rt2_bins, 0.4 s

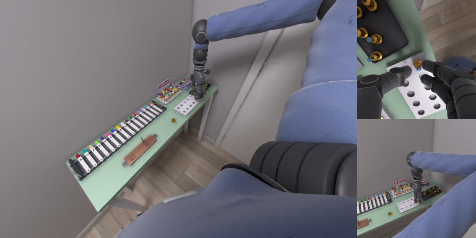R 657 -416 57, -5 -1 -100, -100 0 5, 17, tips 0 -20 177, 15 19 178, -15 19 178. Base. Camera 125 -39 572, 58 -27 -77, -42 -91 0

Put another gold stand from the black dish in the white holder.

0 165 106 148 127 125 148 227 128 128 128 128 128 128 128 128 128 128 128 128
